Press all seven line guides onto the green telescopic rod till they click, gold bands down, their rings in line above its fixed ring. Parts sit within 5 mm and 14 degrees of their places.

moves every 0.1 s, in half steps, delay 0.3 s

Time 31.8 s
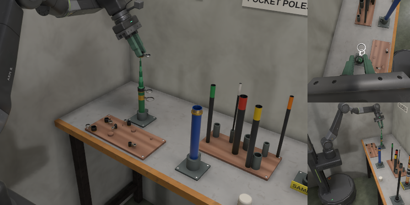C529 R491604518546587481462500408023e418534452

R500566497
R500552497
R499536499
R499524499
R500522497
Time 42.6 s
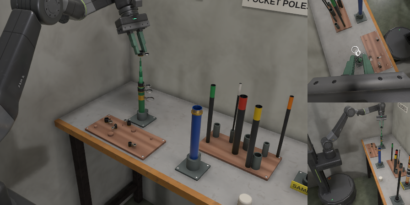C529 R490602518529587459418500442019e425547464

R500560497
R500550497
R500538497
R499526499
R499520499
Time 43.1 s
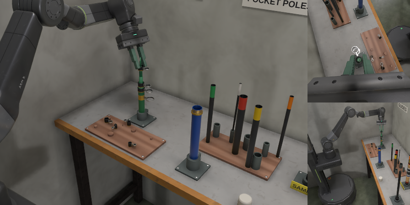C529 R490617518529587459419500442019e425548465

R499522499
R500524497
R500520497
R500516497
R500518497
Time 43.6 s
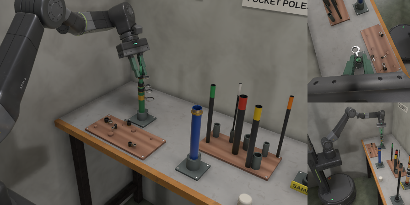C529 R490625518529587459419500442019e426550466

R500524497
R500532497
R500538497
hold
R500538497
